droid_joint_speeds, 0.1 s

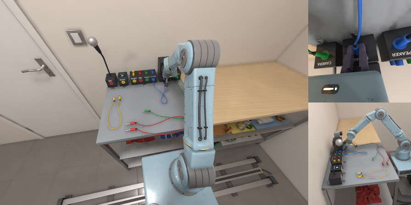R joints 6 32 3 96 -7 28 -11, 676 -38 47, 47 0 -89, 1 100 0, 14. Torso joints 430. Camera 17 171 535, 65 -12 -75, -18 -98 0

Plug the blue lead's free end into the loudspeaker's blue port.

[-0.04, 0.01, -0.05, -0.04, -0.02, 0.08, 0.04, 0.66, 0.000]
